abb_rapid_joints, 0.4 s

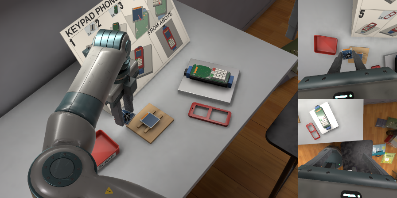R joints 118 53 -98 112 -69 97 -121, 521 -294 1040, 0 0 -100, 0 -100 0, 128. L joints 99 35 -99 86 97 -86 76, 679 221 888, 0 -1 -100, 43 -90 1, 41. Torso joints 601. Camera 155 477 1673, 52 -34 -78, -59 -80 -5
T_ROB_R: MoveAbsJ [118.5,53.3,-98.1,112.4,-68.8,97.2,-120.8], vmax, fine, tool0;
T_ROB_R: g_MoveTo 128.0;
T_ROB_L: MoveAbsJ [98.7,35.4,-99.2,86.5,97.4,-85.8,75.9], vmax, fine, tool0;
T_ROB_L: g_MoveTo 40.7;
Set_torso [601.3];

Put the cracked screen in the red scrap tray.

T_ROB_R: MoveAbsJ [118.5,53.2,-98.1,112.3,-68.7,97.3,-120.8], vmax, fine, tool0;
T_ROB_L: MoveAbsJ [98.7,45.2,-100.0,86.6,96.3,-86.2,63.6], vmax, fine, tool0;
T_ROB_L: g_MoveTo 30.7;
Set_torso [600.3];
